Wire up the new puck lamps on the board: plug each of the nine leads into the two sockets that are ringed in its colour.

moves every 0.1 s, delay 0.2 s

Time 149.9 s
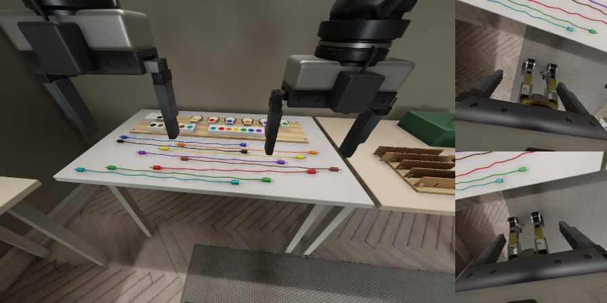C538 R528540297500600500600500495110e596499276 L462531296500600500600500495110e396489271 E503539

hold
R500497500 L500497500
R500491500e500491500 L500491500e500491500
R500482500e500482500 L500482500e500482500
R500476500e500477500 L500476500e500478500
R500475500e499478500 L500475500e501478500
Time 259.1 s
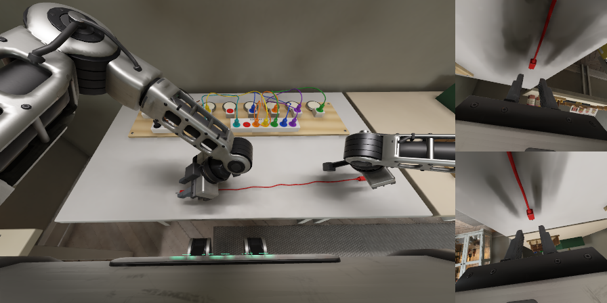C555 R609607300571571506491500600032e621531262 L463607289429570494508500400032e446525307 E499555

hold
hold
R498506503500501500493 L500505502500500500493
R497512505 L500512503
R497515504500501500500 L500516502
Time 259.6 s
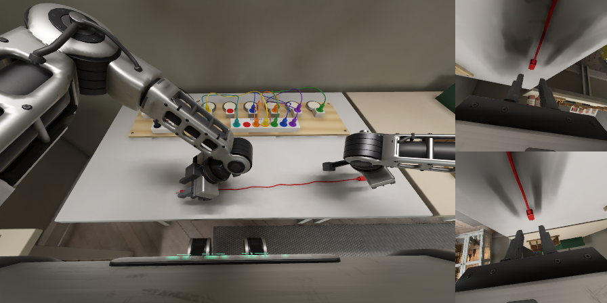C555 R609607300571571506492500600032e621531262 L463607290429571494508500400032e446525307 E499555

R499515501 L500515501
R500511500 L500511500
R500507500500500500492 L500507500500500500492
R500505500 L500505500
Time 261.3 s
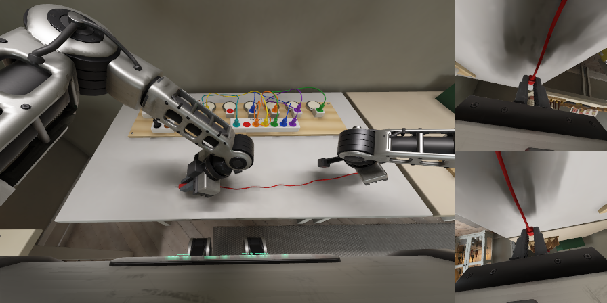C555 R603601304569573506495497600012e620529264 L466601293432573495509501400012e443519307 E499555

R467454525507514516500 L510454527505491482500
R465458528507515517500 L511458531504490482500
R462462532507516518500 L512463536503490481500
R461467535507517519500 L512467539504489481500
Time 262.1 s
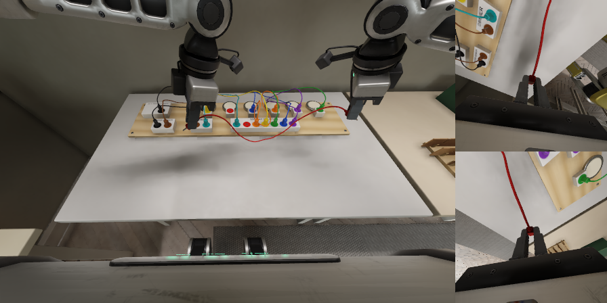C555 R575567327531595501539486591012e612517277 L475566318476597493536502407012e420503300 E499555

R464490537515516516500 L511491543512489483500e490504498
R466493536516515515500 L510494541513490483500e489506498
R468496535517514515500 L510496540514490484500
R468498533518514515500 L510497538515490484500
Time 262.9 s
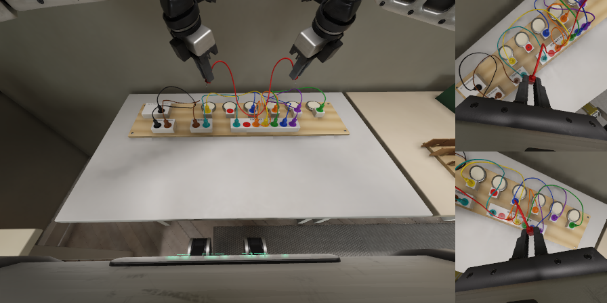C555 R544559358492592539583484554012e601517289 L484559355524593527565505424012e412509298 E499555

R471522530515512515500 L509522534512492484500
R474535523512510513500 L509535530510494486500
R478541499507506508500 L512541518506496491500
R481540474504503503500e501518499 L518539505503498496500
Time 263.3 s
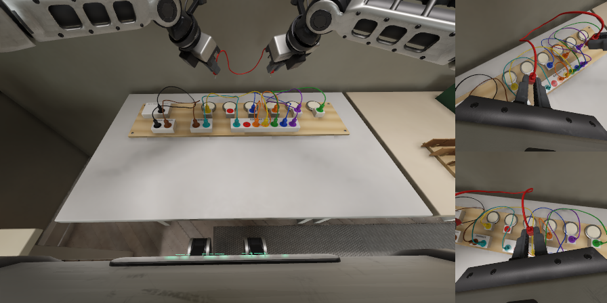C555 R529565373482575564595496531012e595527295 L488566373542576551576502435012e410520300 E499555

R479529456502501501500 L524529498
R477522453 L525522499e520509508
R484531468e499505501 L517531499e517513506
R493545486e495525500 L507545499e511522502
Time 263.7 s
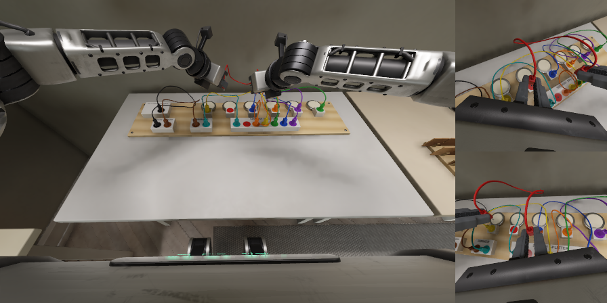C555 R520578364481570568596500527012e595532295 L495578376545571555577500437012e414526302 E499555

R498543496e496531498 L501543500e508523501
R500531499e497520498 L501530500
R500515500 L500514499
hold
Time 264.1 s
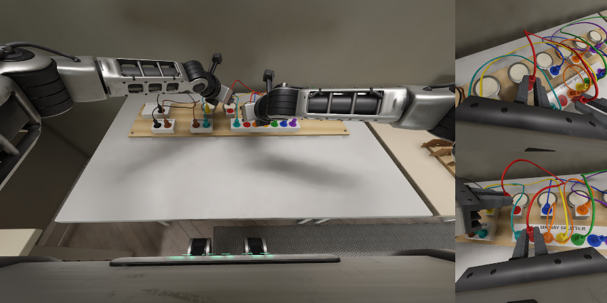C555 R516596355481571568596500527012e593543294 L500596375545571555577500437012e421536304 E499555

R500500500
L500500500
hold
hold
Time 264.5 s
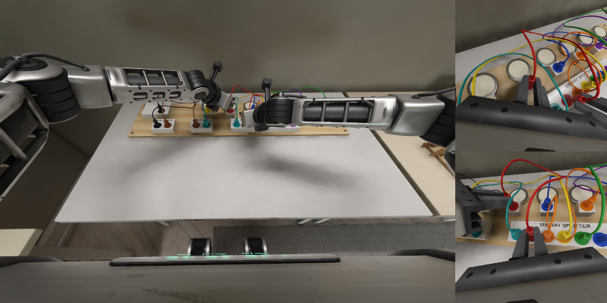C555 R516599355481571568596500527012e593544294 L500599375545571555577500437012e421537304 E499555

R500502500 L499502501
R499505500499500500500 L499505501499500500500
R499507500 L499506500
R500507500 L500507500
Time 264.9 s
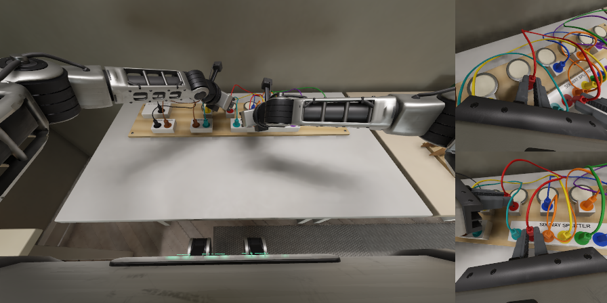C555 R516600355481571568596500527012e592544295 L500600376545571555577500437012e421538304 E499555

R501507500 L500507500500500501500
R501507499499500499500 L499508499499500501500
R503510498498500499500 L497511498
R504513497 L496514497498500502500
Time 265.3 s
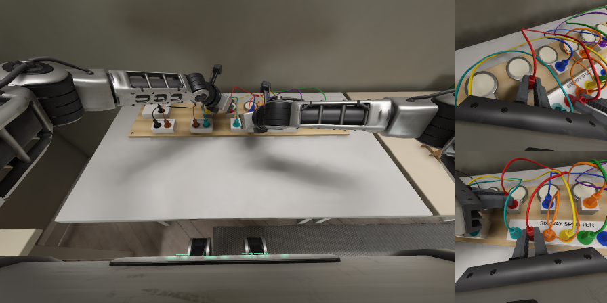C555 R516602355481571568596500527012e592545295 L500602376544571554577500437012e422539304 E499555

R504511496 L496512497
hold
R504508497496501498500
hold
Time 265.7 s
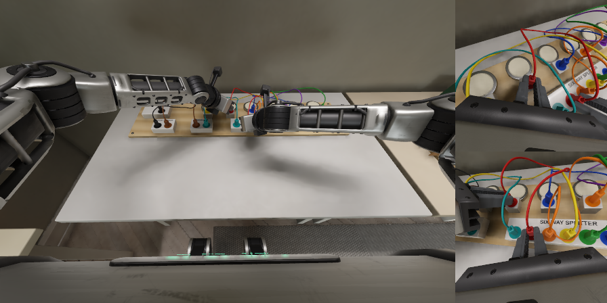C555 R516604356480570568596501528012e592547294 L500603376545571555577500436012e422540304 E499555

hold
R503512497 L497517498
R503517498 L498521498
R503516498496501498500 L498522498496499503500
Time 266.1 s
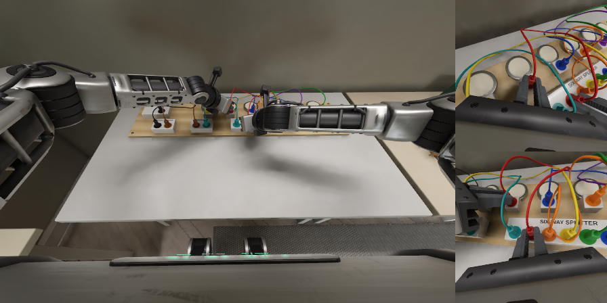C555 R516604356480571568596501528012e592547294 L500603376545571555577500436012e422540304 E499555

R503518498 L498522499
hold
hold
R502509499497500499500 L498510499498500502500
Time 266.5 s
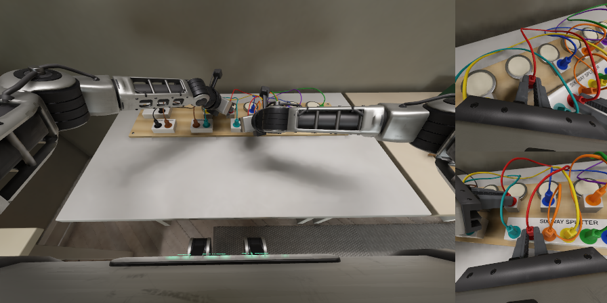C554 R516605357481570568596500527012e592548295 L500605377545570555577500437012e423541305 E499555

R501501499499500500510e501495501 L499501500499500501510
R501499499e501495501 L499499500499500501509
R501498500
R500498500500500500500 L501498500500500500500
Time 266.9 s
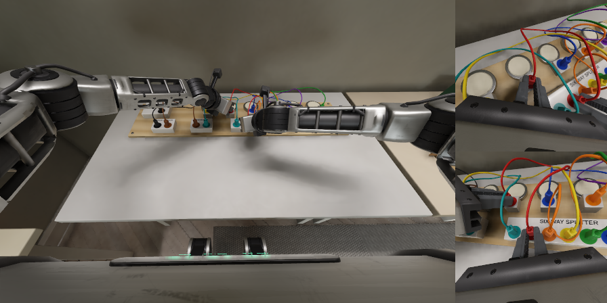C555 R516605355481570568596500527022e592546294 L499604375545571555577500437021e421541303 E499555

hold
R500500499 L500499499
R501496498 L498496497
R503486494 L495486494
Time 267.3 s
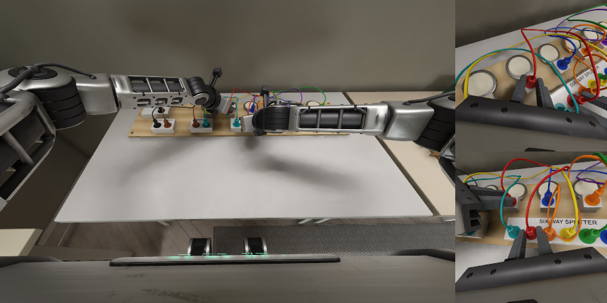C555 R516604355481570568596500527022e592546294 L500604376545571555577500437021e421540303 E499555

R506475489 L492476489e482483496
R510466484 L487467480e474477493
R516462480500500500503 L482463472500500500503e466475488
R521463477 L478463466
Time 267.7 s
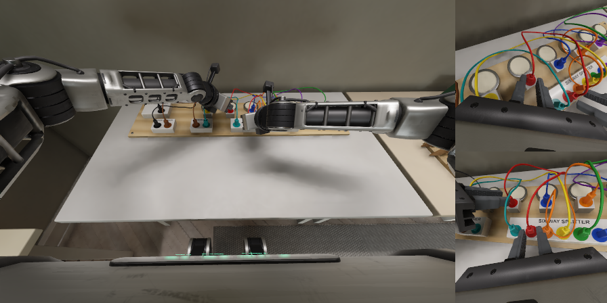C555 R517598352481571568596500527022e595544293 L498598373545571555577500437021e417537303 E499555

R524466476500500500517 L477466461499500500521
R526469477 L476469459
R527472477500500499509 L475472457500500500530
R527476478 L476476458
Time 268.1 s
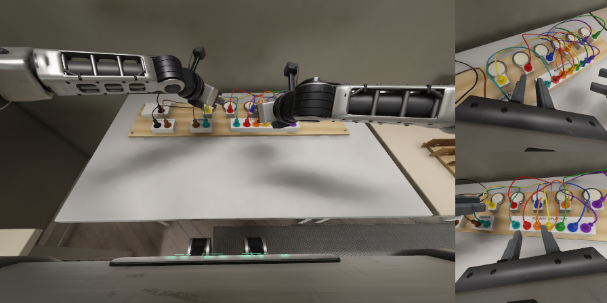C555 R527580341480570568596500527042e608534282 L487580356545571555577500437021e397526293 E499555

R525480479 L478481461
R520485484 L483486470e479491477
R514490490 L488490479
R508495495 L493496489
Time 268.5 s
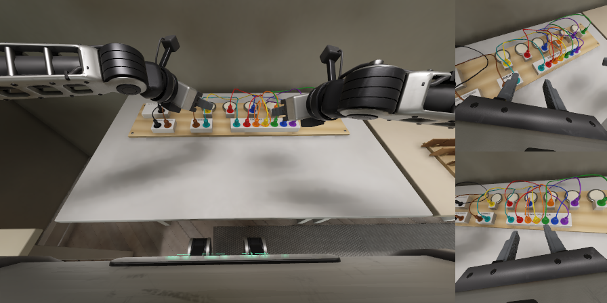C555 R537571333481570568596500527051e616530272 L478571341545570555578500437051e387523284 E499555

L498500496
hold
hold
L500500500
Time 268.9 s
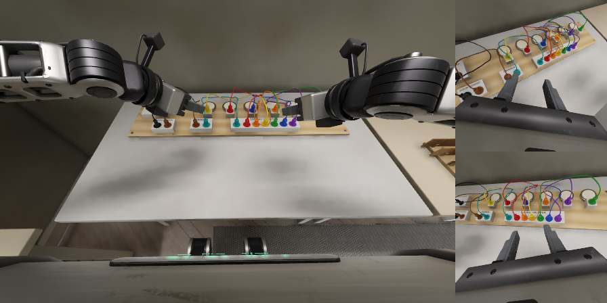C555 R541568330481570568596500527051e619529266 L475568335545571555577500437051e383521279 E499555

hold
hold
hold
hold
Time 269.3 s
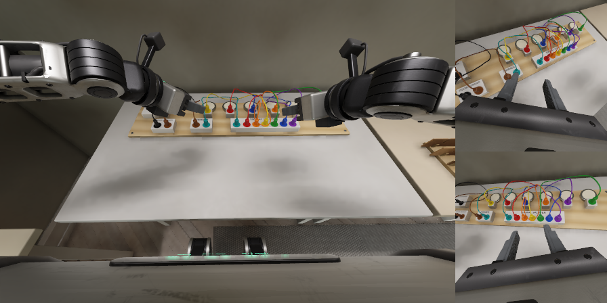C555 R541568330481570568596500527051e619529266 L475568335545571555577500437051e383521279 E499555

hold
hold
hold
hold
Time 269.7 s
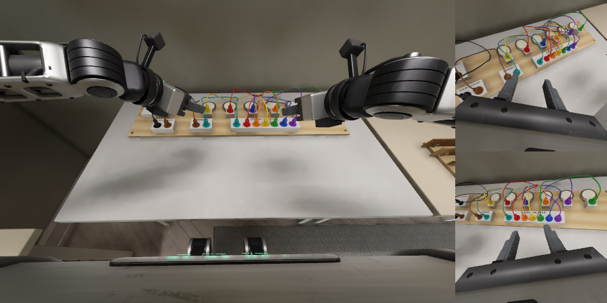C555 R541568330481570568596500527051e619529267 L475568335545571555577500437051e383521279 E499555

done
